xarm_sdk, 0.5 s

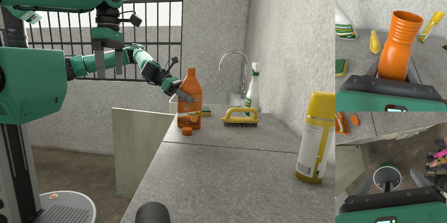R 550 -177 1111, 0 0 -100, 0 -100 0, 110. L 787 47 1000, 86 -16 -49, -18 -98 0, 61. Camera 831 -759 1155, -17 95 -26, 98 18 1
right.set_servo_cartesian([550.3, -176.9, 1110.8, -180.0, 0.1, 0.0])
right.set_gripper_position(850)
left.set_servo_cartesian([787.4, 47.3, 1000.1, -180.0, -60.6, -10.5])
left.set_gripper_position(475)

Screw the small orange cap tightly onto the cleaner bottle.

right.set_servo_cartesian([560.5, -173.8, 1107.4, -180.0, 0.2, 0.5])
right.set_gripper_position(827)
left.set_servo_cartesian([721.0, 47.7, 1063.5, -179.5, -60.4, -3.7])
left.set_gripper_position(397)
